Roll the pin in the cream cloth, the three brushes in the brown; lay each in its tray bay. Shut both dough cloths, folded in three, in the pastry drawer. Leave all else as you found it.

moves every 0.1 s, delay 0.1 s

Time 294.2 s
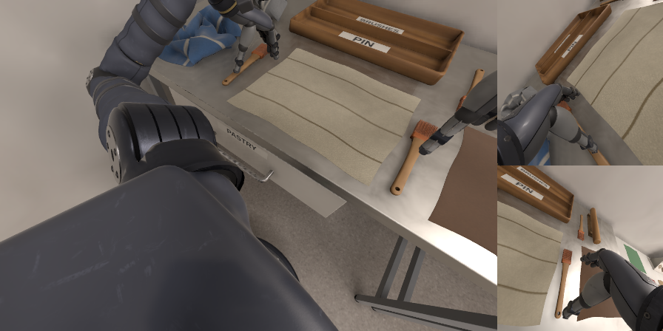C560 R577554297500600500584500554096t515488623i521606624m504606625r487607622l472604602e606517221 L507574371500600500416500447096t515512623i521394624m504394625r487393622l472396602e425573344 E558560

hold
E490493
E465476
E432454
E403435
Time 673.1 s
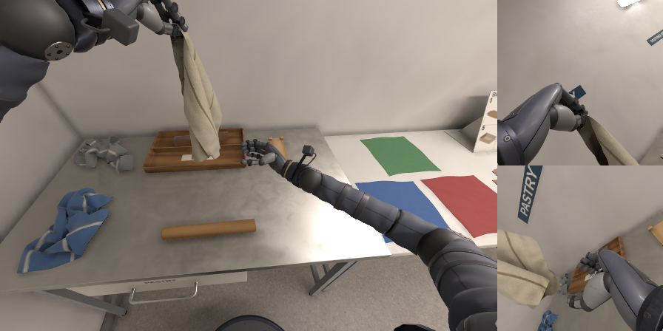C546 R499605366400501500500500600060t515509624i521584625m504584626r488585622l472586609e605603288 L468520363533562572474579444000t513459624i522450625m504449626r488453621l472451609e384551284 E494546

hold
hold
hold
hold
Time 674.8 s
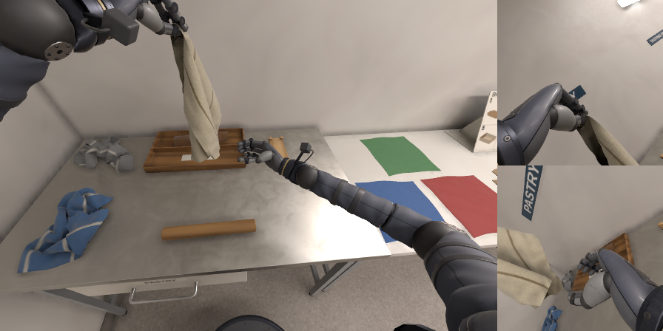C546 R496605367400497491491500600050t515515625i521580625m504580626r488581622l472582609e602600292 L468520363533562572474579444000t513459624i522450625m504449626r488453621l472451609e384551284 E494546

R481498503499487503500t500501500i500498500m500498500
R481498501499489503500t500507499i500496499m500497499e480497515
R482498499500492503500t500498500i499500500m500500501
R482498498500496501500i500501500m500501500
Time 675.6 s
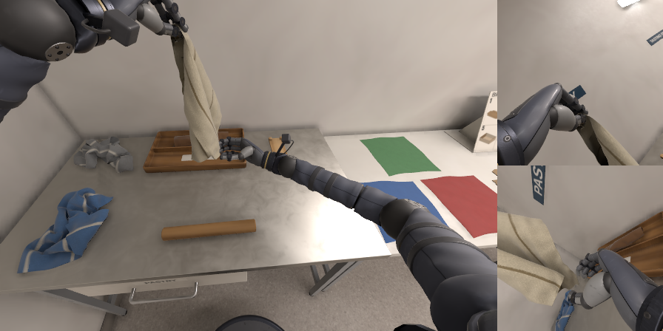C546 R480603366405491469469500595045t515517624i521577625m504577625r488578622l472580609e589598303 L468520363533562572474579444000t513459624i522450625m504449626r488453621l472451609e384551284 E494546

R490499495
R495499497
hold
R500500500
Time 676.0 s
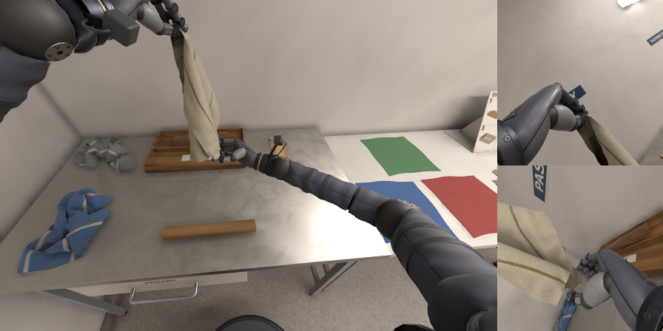C546 R475602364405491469469500595045t515517624i521577625m504577625r488578622l472580609e587599303 L468520363533562572474579444000t513459624i522450625m504449626r488453621l472451609e384551284 E494546

hold
hold
Rt500503500i500497500m500497500r500497500l500497500
Rt500505500i500495500m500495500r500495500l500496500
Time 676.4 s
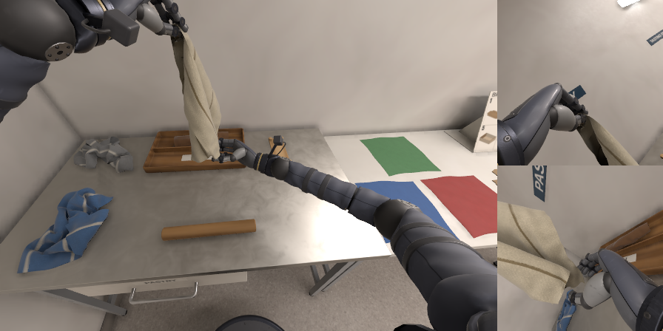C546 R475602364405491469469500595045t515517624i521577625m504577625r488578622l472580609e586599303 L468520363533562572474579444000t513459624i522450625m504449626r488453621l472451609e384551284 E494546

Rr500495500l500496500
Rt500504500i500496500m500495500r500495500l500496500
Rt500503500i500496500m500495500r500495500l501495500
Rt500503500i500496500r500495500l501495500
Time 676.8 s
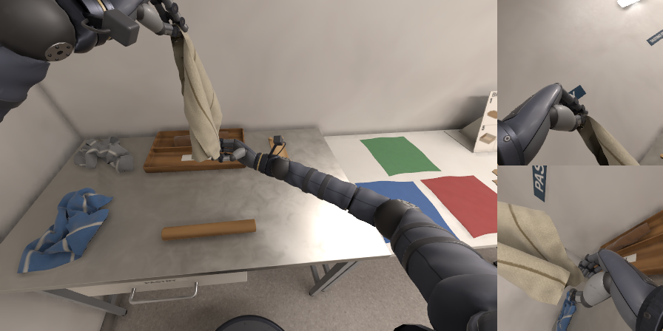C546 R475602364405491469469500595035t515522624i521572625m504571625r488572622l472575609e586599303 L468520363533562572474579444000t513459624i522450625m504449626r488453621l472451609e384551284 E494546

Rt500503500i500496500m500495500r500495500l500495500
Rt499503500i500496500m500495500r500495500l500495500
Rt499504500i500496500m500495500r500495500l500495500
Rt500504500i500496500m500495500r500495500l500495500
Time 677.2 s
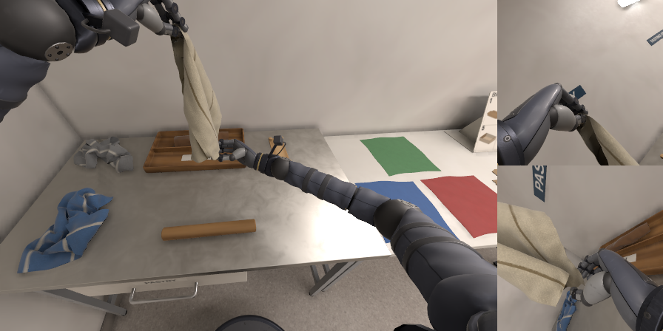C546 R475602364405491470469500595026t515525624i521567625m504565625r488566622l472568609e586599303 L468520363533562572474579444000t513459624i522450625m504449626r488453621l472451609e384551284 E494546

Rt500504500i500496500m500495500r500495500l500494500
Rt500504500i500496500m500495500r500495500l500494500
Rt500504500i500496500m500495500r500495500l500494500
Rt500504500i500495500m500495500r500495500l500494500
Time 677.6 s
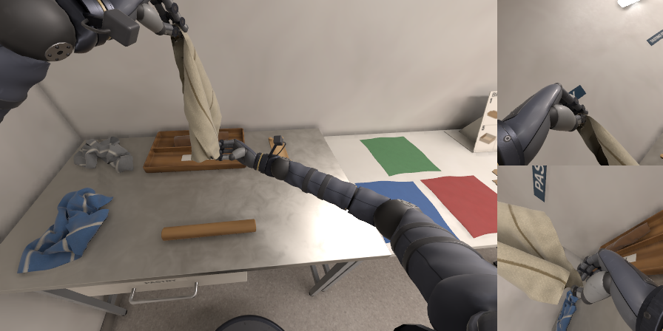C546 R475602364405491470469500595016t515530624i521562625m504559625r488559622l472561609e586599303 L468520363533562572474579444000t513459624i522450625m504449626r488453621l472451609e384551284 E494546

Rt500504500i500495500m500495500r500495500l500494500
Rt500504500i500495500m500495500r500494500l500494500
Rt500505500i500495500m500495500r500494500l500494500
Rt500505500i500495500m500495500r500494500l501495500
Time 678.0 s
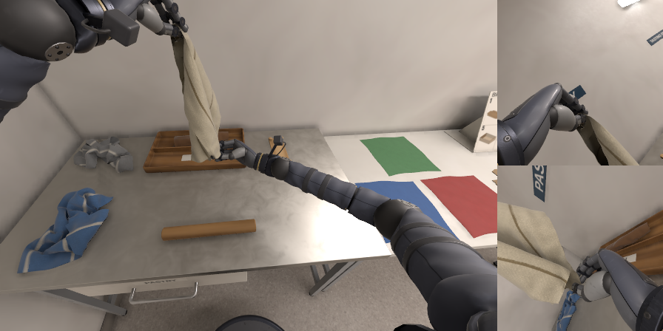C546 R475602364405491470469500595005t515534624i521556625m504553625r488553622l472554610e586599303 L468520363533562572474579444000t513459624i522450625m504449626r488453621l472451609e384551284 E494546

Rt500505500i500495500m500495500
Rt500505500i500494499
Rt500506500
Rt500507499
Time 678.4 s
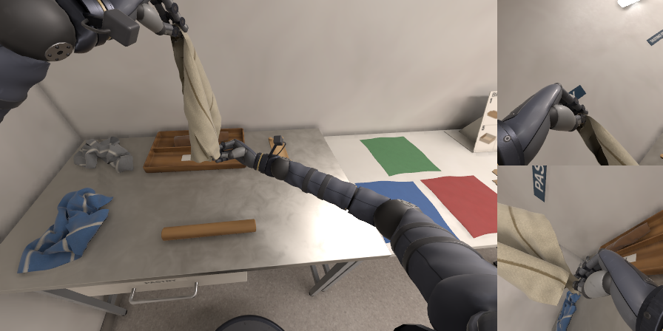C546 R475602364405491470469500595000t515538625i521551626m504548626r488547622l473549610e586599303 L468520363533562572474579444000t513459624i522450625m504449626r488453621l472451609e384551284 E494546

Rt500507497i499495498m500497498
Rt502519493i499489496m501494497
Rt503529487i498484493m501491495
Rt504532485i498482492m501490495
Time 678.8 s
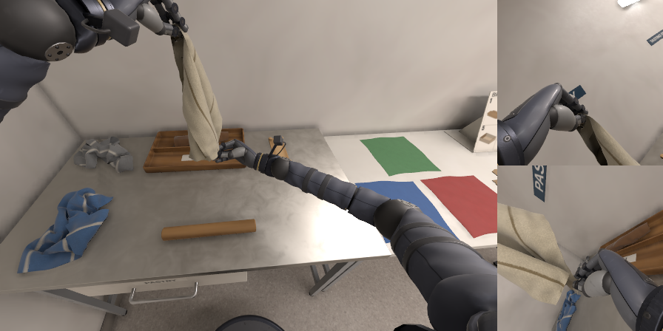C546 R475602364405491470469500595000t515539625i521550625m504548626r488547622l473549610e586599303 L468520363533562572474579444000t513459624i522450625m504449626r488453621l472451609e384551284 E494546

hold
Rm501490494
Rt504531485
hold
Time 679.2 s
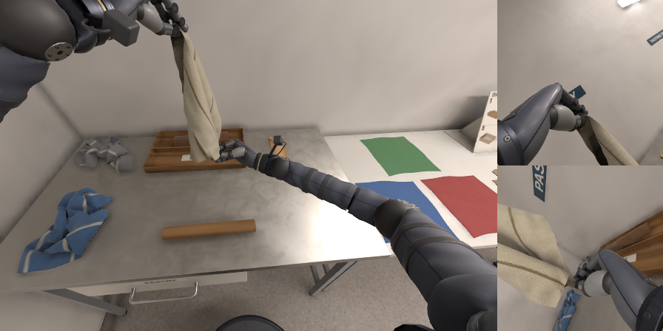C546 R475602364405491469469500595000t515541625i520550625m505548626r488547622l473549610e586599303 L468520363533562572474579444000t513459624i522450625m504449626r488453621l472451609e384551284 E494546

hold
hold
hold
hold
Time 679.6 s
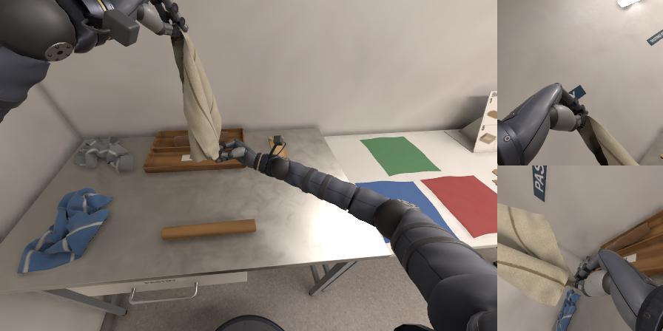C546 R475602364405491470469500595000t515541625i520550625m508548626r488547622l473549610e586599303 L468520363533562572474579444000t513459624i522450625m504449626r488453621l472451609e384551284 E494546

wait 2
R507496500502501498500 L499500499
R514491501505502496500 L497500499
R521485502508503493500 L495501499
R526481502510505491500 L494501499
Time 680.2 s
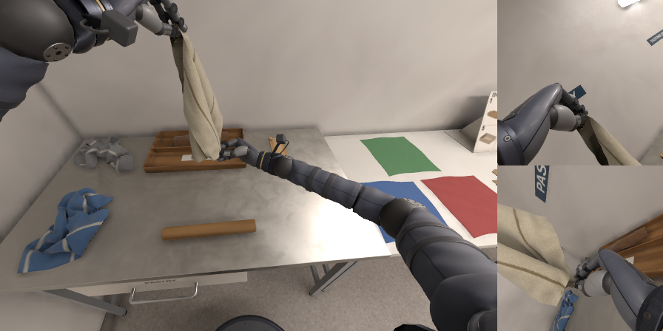C546 R478601364404495471471498596000t515541625i520550625m508548626r488547622l473549610e590597303 L468520363533562572474579444000t513459624i522450625m504449626r488453621l472451609e383551284 E494546

R528479502511505490500 L493502499
R527479501511505490500 L493502499
R524478501510505491500 L492502499
R522478501510504491500 L492503499
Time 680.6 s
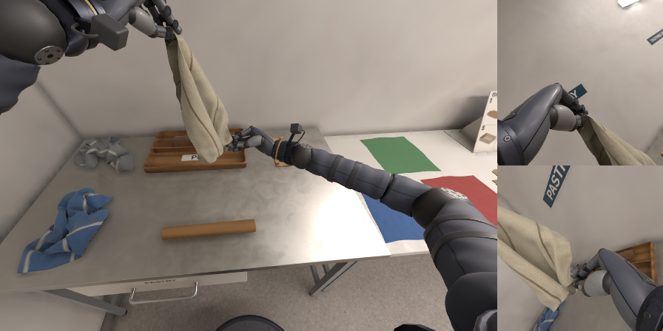C546 R489593366403513479477486596000t515541625i520549625m508548626r488547622l473549610e602586302 L465521363533562572474579444000t513459624i522450625m504449626r488453621l472451609e381552282 E494546

R520477501511504490500 L492503499
R518476500511505490500 L492503499
R517476500511505491500 L492503499
R516475500511505491500 L491503499
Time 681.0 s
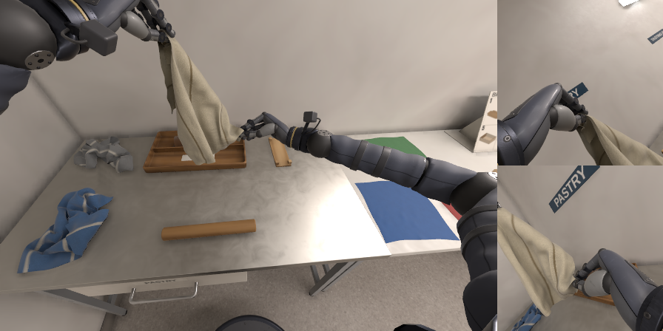C546 R499583366405530490481474595000t515541625i520549625m508548626r488547622l473549610e612571301 L461522363533562572474579444000t513459624i522450625m504449626r488453621l472451609e379553279 E494546

R515474500511505490500 L491504499
R514474499510504490500 L491505499
R514473499510504490500 L490505499
R513472500511505490500 L490505499
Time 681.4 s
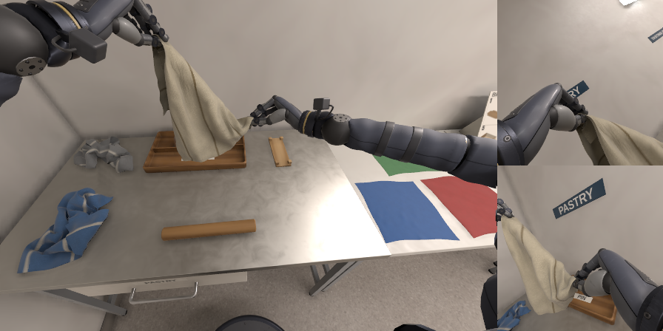C546 R506573367410544503484461591000t515541625i520549625m508548626r488547622l473549610e617555298 L457524362533562572474579444000t513459624i522450625m504449626r488453621l472451609e377554275 E494546

R512472500511505490500 L490505498
R511472499511505491500 L490506498
R508471499511505491500 L490506499
R506470499511505490500 L491506499
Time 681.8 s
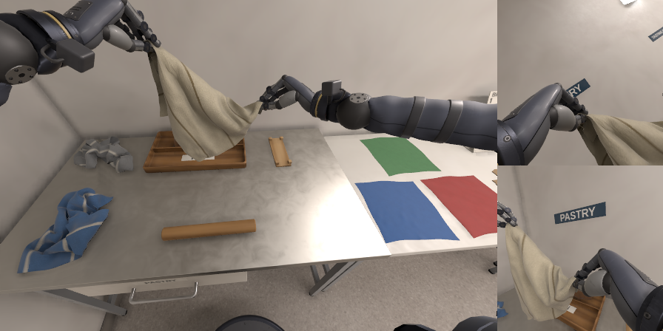C546 R512561367418555518484449584000t515540625i520549625m508548626r488547622l473549610e620538294 L453527362533561572474579444000t513459624i522450625m504449626r488453621l472451609e374556271 E494546

R504470499511505490500 L491507499
R501471498510505490500 L491507499
R499471498510505490500 L491507499
R498470498511505490500e490471489 L491508499
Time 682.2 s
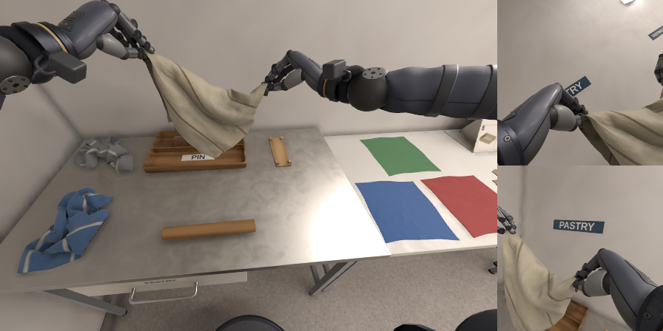C546 R514549368429562533482438577000t515540625i520549625m508548626r488547622l473549610e617521288 L449530361533561572474579444000t513459624i522450625m504449626r488453621l472451609e372557267 E494546

R497470498511505490500e491477491 L492509499e495500490
R496471498511505490500e491479492 L493509500
R495470498511505491500e490480493 L493509499
R493470498511505491500e489482494 L493511499
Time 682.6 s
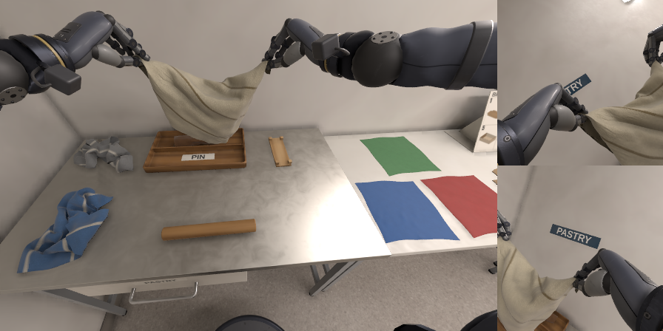C546 R513535367442565549477429567000t515540625i520549625m508549626r488547622l473549610e613510284 L445533361533561572474579444000t513459624i522450625m504449626r488453621l472451609e370557263 E494546

R491469498511505490500e489484496 L492511499
R491470497510505491500e489486498 L493511499
R492475498508504493500e491491500 L495509499
R494482498506503495500e493496502 L497506500
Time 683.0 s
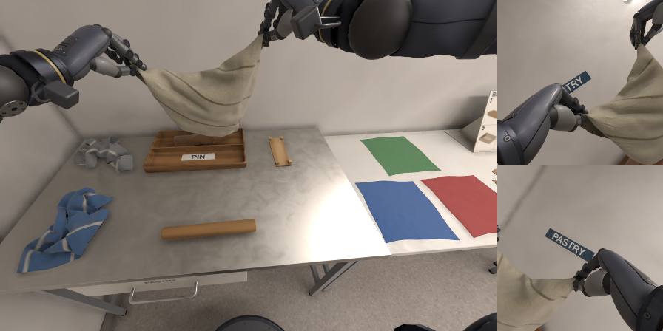C546 R511522367455563563471423557000t515540625i520549625m508548626r488547622l473549610e608502282 L442538361533561572474579444000t513459624i522450625m504449626r488453621l472451609e369558259 E494546

R497492499503502497500e496498502 L499503500
hold
R500500500 L500500500
hold
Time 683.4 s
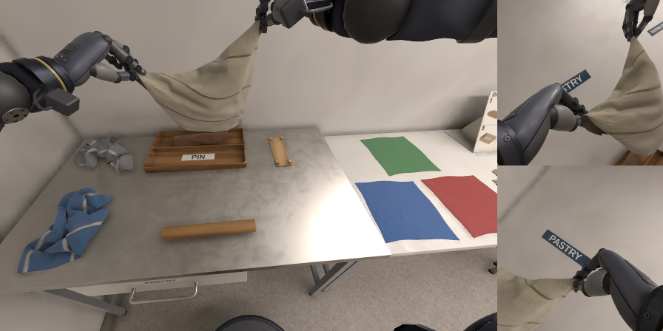C546 R509517367461562568469422554000t515540625i520549625m508548626r488547622l473549610e606501283 L441540361533561572474579444000t513459624i522450625m504449626r488453621l472451609e368559258 E494546

hold
E500498
E505484
E513460
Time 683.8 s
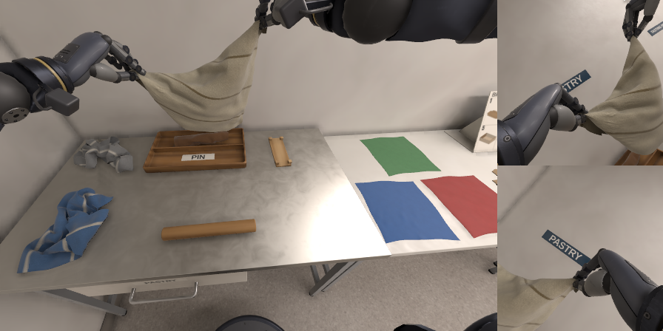C546 R509517367461562568469422554000t515540625i520549625m508548626r488547622l473549610e606501283 L441540361533561572474579444000t513459624i522450625m504449626r488453621l472451609e368559258 E494546

E521438
E522434
E516452
hold
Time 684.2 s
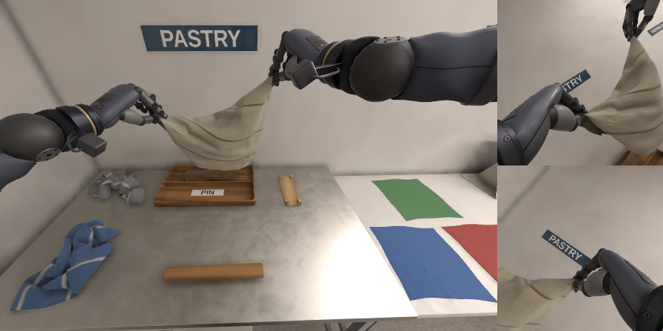C534 R519522364466562570473422556000t515540625i520549625m508548626r488547622l473549610e610505273 L450544363538561569470579446000t513459624i522450625m504449626r488453621l472451609e370563265 E498534

hold
hold
hold
hold
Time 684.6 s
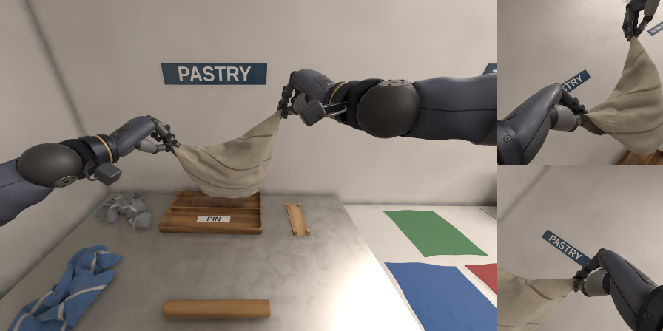C529 R523524363468562571475422557000t515540625i520549625m508548626r488547622l473549610e611507269 L455546364540561568469579447000t513459624i522450625m504449626r488453621l472451609e372565268 E500529

hold
L504505500499500498500
L508512500497500495500
L512519501495500492500
L514523501494500490500
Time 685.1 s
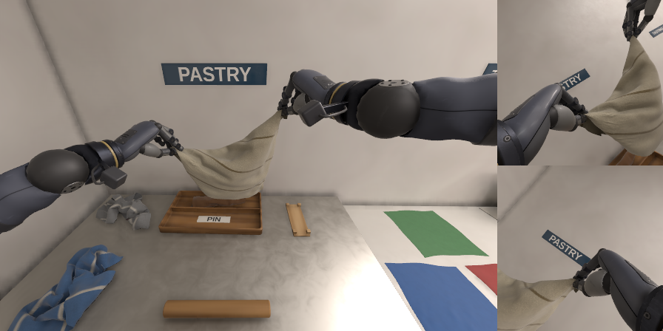C529 R523524363468562571475422557000t515540625i520549625m508548626r488547622l473549610e611507269 L457550364543561566473579445000t513459624i522450625m504449626r488453621l472451609e372567269 E500529

L515525500494500489500
L516525500494499489500
L516525500494499489500
L516525500494500489500
